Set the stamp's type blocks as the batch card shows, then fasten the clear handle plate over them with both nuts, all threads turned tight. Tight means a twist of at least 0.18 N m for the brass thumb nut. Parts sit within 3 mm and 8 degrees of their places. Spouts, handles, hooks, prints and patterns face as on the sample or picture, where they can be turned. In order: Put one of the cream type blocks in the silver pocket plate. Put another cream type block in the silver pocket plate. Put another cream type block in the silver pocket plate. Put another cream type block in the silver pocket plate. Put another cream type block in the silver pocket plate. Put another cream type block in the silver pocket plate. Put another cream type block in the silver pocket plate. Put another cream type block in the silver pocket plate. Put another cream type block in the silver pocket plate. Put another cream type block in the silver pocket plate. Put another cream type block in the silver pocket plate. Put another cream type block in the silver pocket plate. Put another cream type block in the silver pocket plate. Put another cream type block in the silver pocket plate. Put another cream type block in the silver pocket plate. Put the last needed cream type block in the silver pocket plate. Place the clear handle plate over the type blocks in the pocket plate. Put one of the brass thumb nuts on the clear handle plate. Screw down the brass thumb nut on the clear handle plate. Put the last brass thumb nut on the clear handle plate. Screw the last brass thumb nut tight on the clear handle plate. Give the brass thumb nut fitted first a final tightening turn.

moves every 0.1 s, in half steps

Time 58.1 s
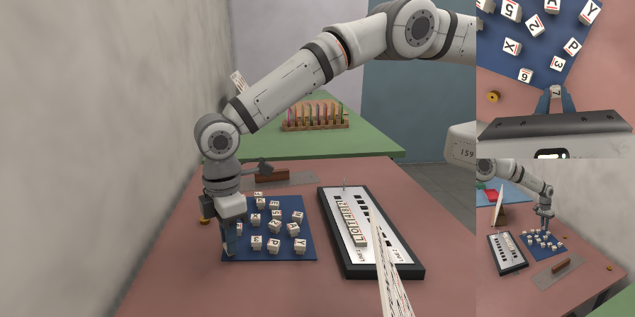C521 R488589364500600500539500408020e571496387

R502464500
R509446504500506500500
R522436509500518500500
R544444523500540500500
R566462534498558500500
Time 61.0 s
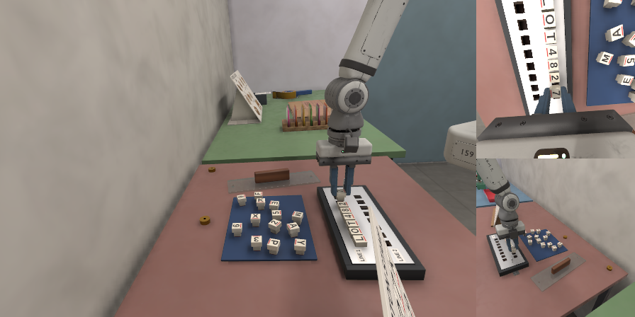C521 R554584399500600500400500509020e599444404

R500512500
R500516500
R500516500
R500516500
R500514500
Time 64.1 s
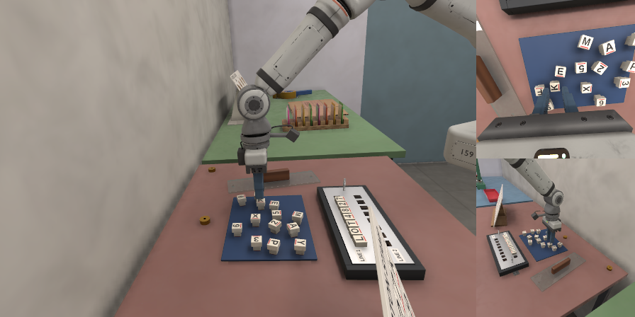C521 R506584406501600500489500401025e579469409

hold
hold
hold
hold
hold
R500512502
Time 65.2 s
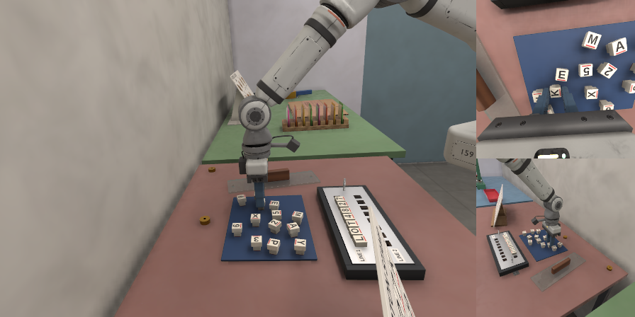C521 R506590406500600500489500401025e577472409

hold
R500500500500500500475
hold
hold
hold
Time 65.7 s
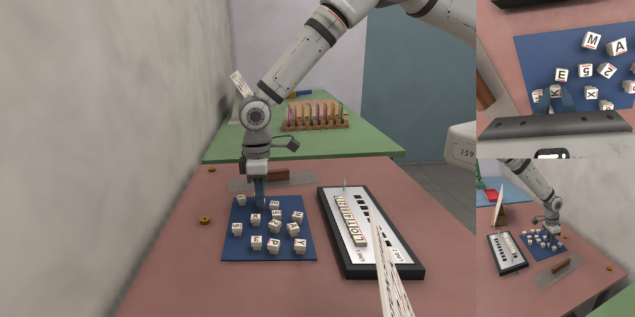C521 R506590406500600500489500401021e577472409

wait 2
R502496500
R502492500
R500478500
R502462500500498500500
R512442501500488500500
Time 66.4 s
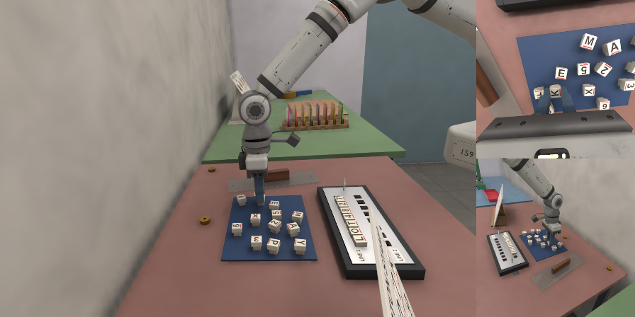C521 R506585406500600500490500401021e578469409

R527434500500476500500
R548444499500454500500
R571464496500434500500
R585482496500420500500
R591492497500414500500
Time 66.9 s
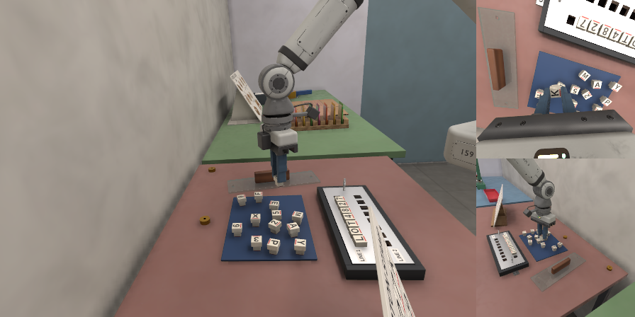C521 R521574406500600500537500407021e590453409

R593498498500412498500
R595500498500412498500
R593502498500414500500
R589506497500418500500
R577518498500428500500
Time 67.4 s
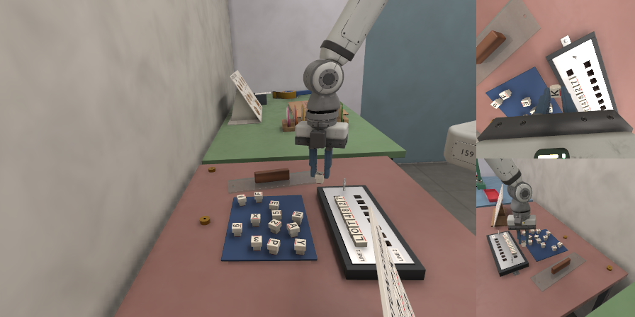C521 R546574405500600500592500462021e601442408

R560532498500442498500
R537538501500464498500
R516538500500484500500
R504526501
R500512500
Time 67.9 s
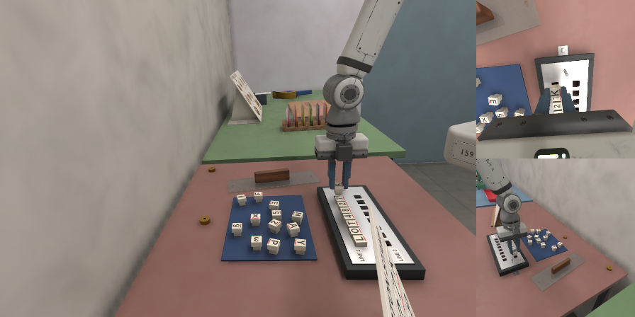C521 R555583405500600500600500490021e599443408

R500504500
hold
hold
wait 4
R500504500500498500500
R500510500
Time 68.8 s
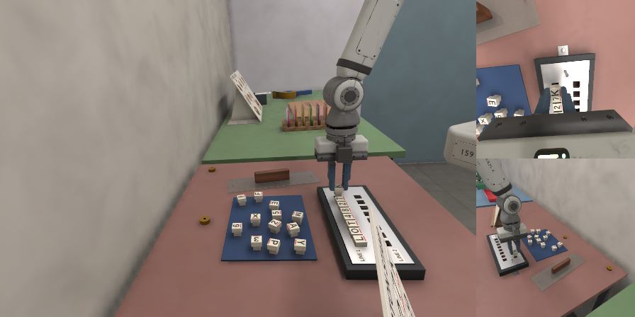C521 R555584405500600500600500491021e599444408

R500514500
R500516500
R500516500
R500516500
hold
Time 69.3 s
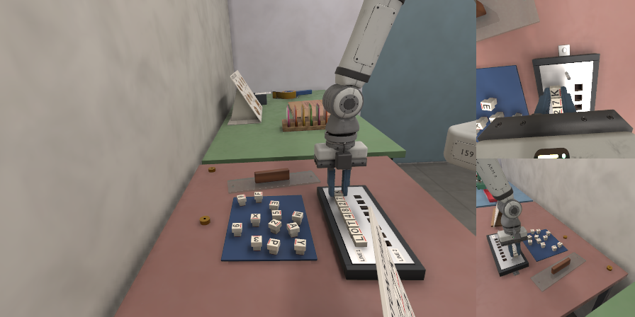C521 R555588405500600500600500491021e596447408

hold
hold
R502500500500500500510
R500500500500500500508
hold
hold
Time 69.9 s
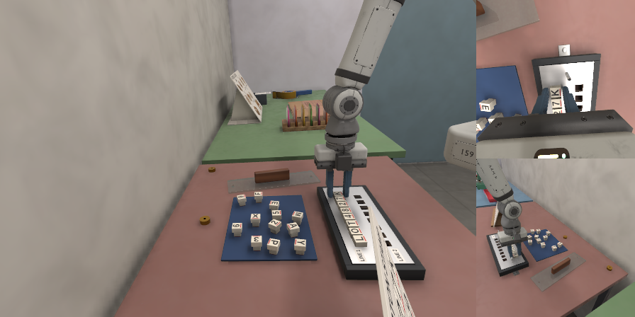C521 R555588405500600500600500491028e596447408

hold
R502498500
R500494500
R500482500
R494470501
R476460498500504500500
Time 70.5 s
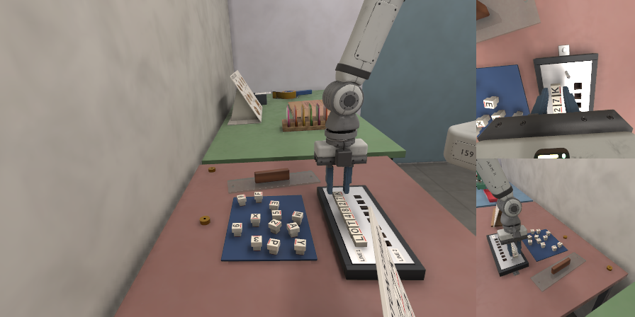C521 R555586405500600500600500491029e598445408

R451458497500508500500
R423472494500512500500
R403486493500516500500
R391496492500518500500
R391502492500518500500
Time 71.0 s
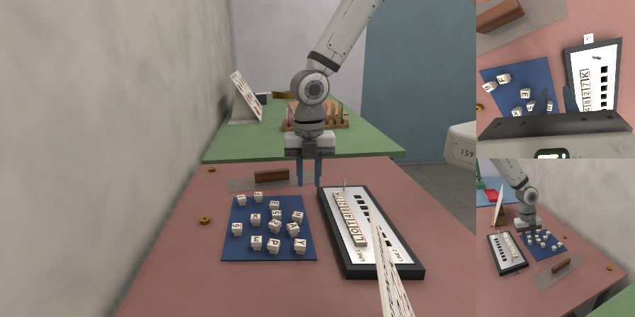C521 R533578403500600500598500479029e593449407

R403508491500516500500
R419516493500514500500
R446522495500510502500
R470524497
R488518499
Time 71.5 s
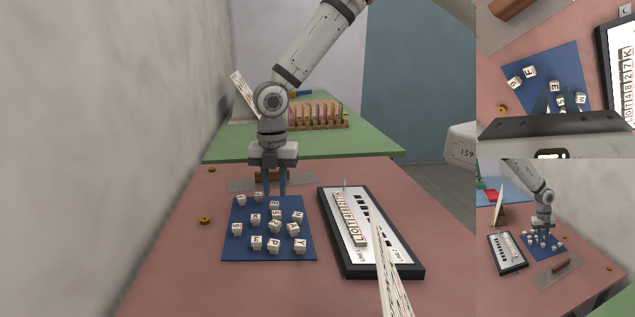C521 R515583401500600500595500469029e583462406

R498510500
hold
hold
hold
hold
hold
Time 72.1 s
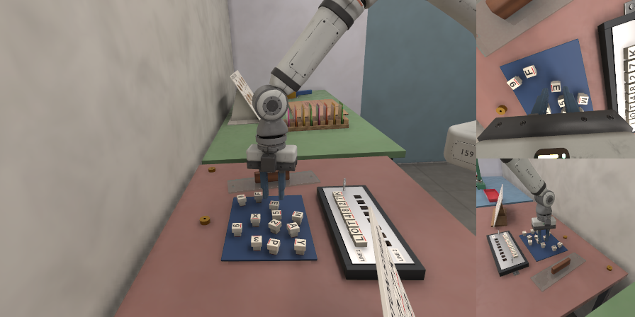C521 R514584401500600500595500469029e582463406

R502512500
R502524500
R502528500
R500522500
R500512500
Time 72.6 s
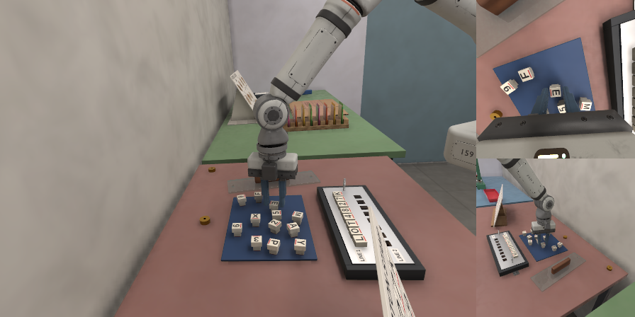C521 R514590401500600500595500469029e580466406

hold
hold
R500500500500500500472
hold
hold
hold
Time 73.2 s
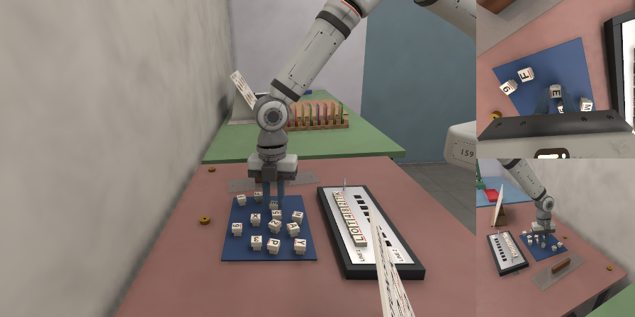C521 R514590401500600500595500469021e580466406

hold
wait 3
R502496500
R502492500
R500480500
R500468500500504500500
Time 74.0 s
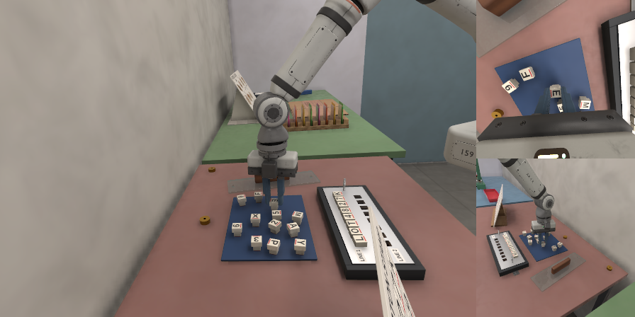C521 R514587401500600500595500468020e581465406

R508454494500514500500
R518450486500528498500
R529458474500550498500
R539472464500568500500
R547486460500580500500
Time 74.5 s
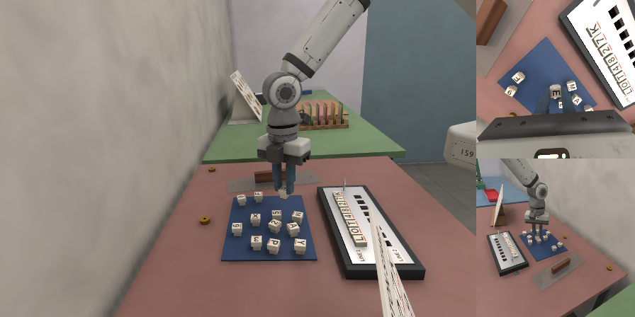C521 R520578396500600500578500437020e588456404

R549492458500584500500
R550496456500586500500
R550498456498588500500
R550500456498588500500
R550500456500588500500
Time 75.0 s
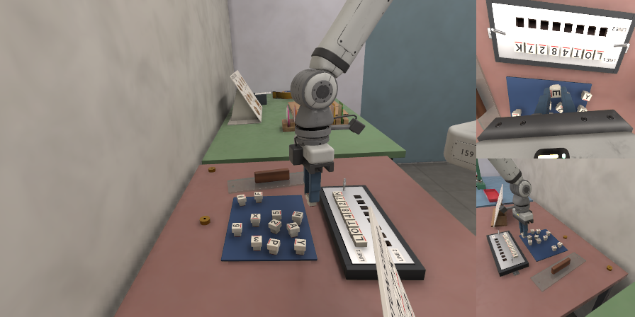C521 R535577384500600500501500400020e594449397

R550500456500588498500
R551500457498588500500
R550498456498586500500
R550498456500586500500
R550500456500588500500
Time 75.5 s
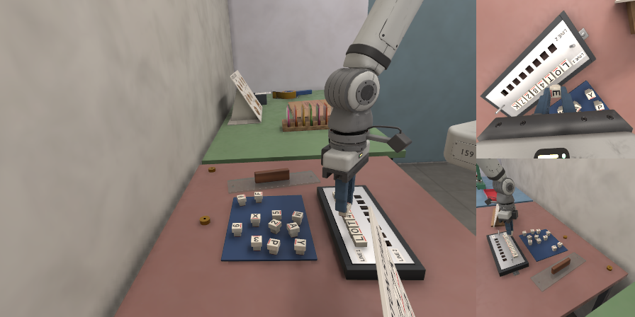C521 R548577372500600500429500430020e601445391

R549500458500588500500
R549502458498586500500
R547506460498582500500
R541512465500572500500
R534518471500560500500
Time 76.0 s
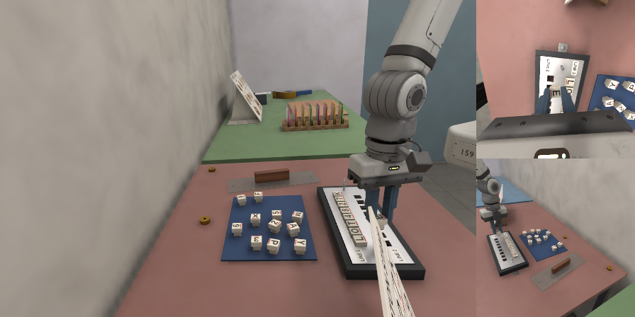C521 R560579362500600500400500496020e606443384

R521524480498538500500
R513526491498518500500
R504518499500508500500
R500508500
hold
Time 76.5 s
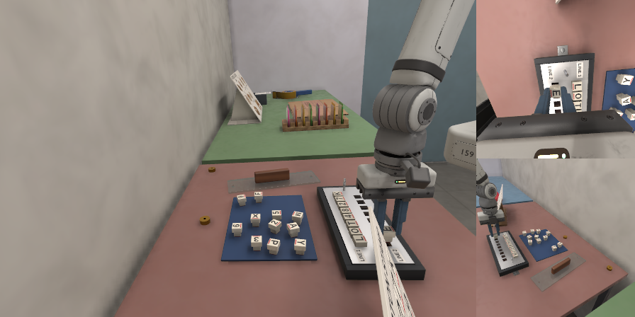C521 R563583360500600500400500510020e605445381

R500502500
hold
hold
R500498500
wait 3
R500504500
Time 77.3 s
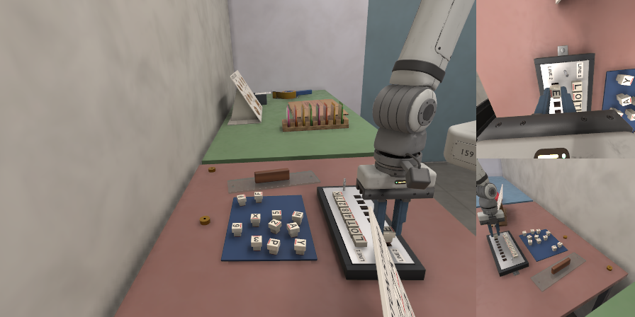C521 R563583360500600500400500510020e605445381

R502510500
R502516500500498500500
R500516500
R500516500
R502516500
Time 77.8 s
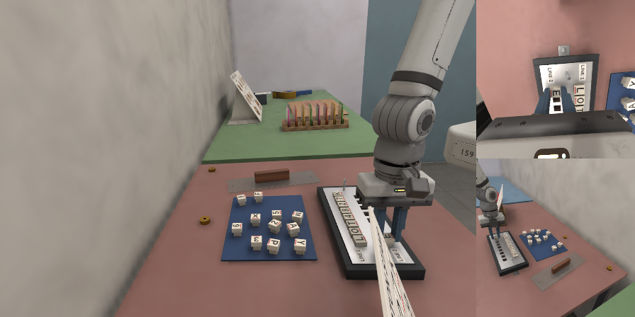C521 R563588360500600500400500509020e602447380

hold
R500502500
hold
hold
R500500500500500500510
R500500500500500500508
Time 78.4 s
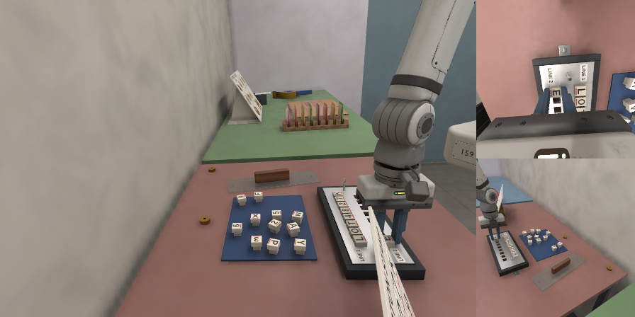C521 R563588360500600500400500509027e602448380

hold
hold
R500498500
R500494500
R500486500
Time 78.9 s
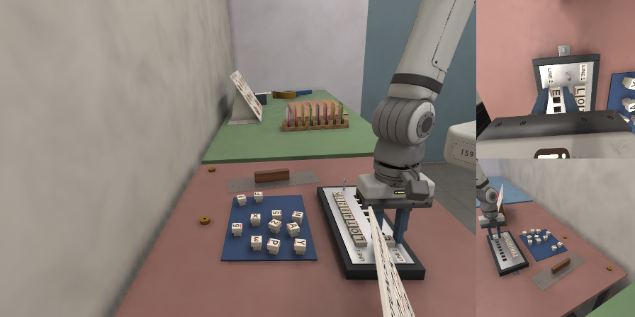C521 R563588360500600500400500509028e602448380

R500472500
R494458501500496500500
R485444503500490500500
R464448504500476500500
R439470506500458500500
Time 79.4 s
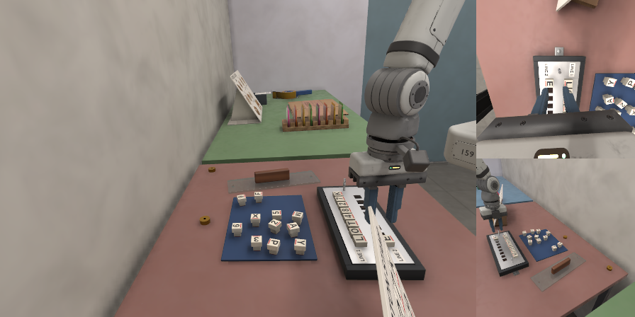C521 R557576360500600500400500495028e607443383

R414490508500442498500
R397498510500432498500
R389500510500424500500
R384500511500420502500
R386502512500422502500
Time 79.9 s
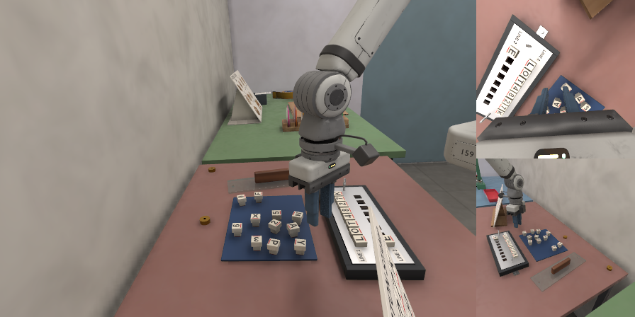C521 R529575363500600500424500434028e594453386

R395502510500426502500
R414508508501438502500
R433522507502452500500
R456534504500468500500
R479538503
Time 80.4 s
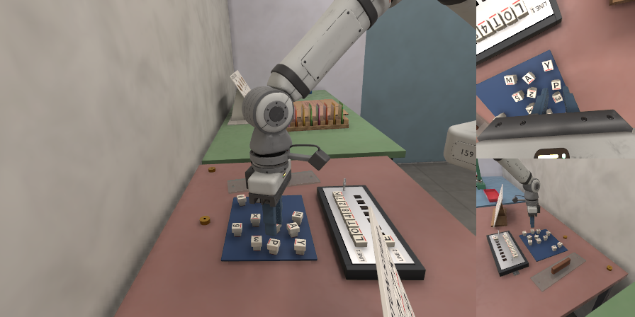C521 R510581364501600500461500408028e582468387

R494530501500496502500
R500516500
R500506500
R502502500
hold
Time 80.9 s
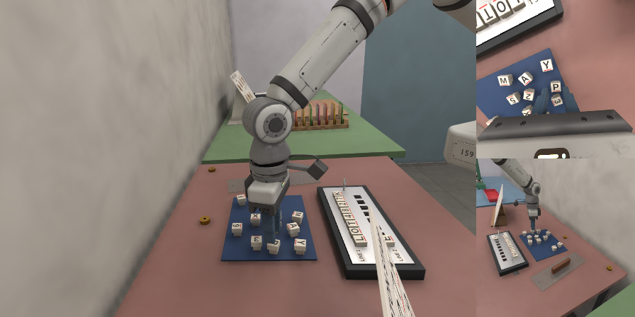C521 R510584365500600500461500408028e581471386

hold
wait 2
R500510498
R502522499
R502528499500498500500
R502524500
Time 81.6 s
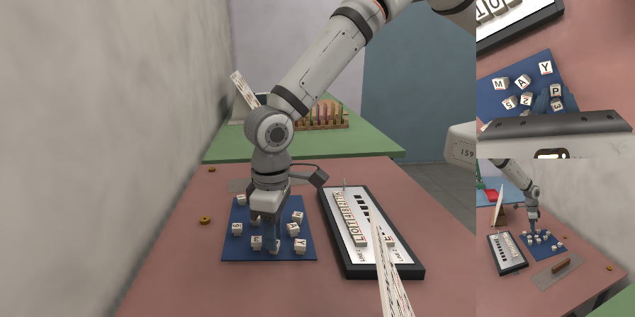C521 R510589364500600500462500407028e580473386

R500514500
R500504500
hold
R502498500500500500472
hold
hold
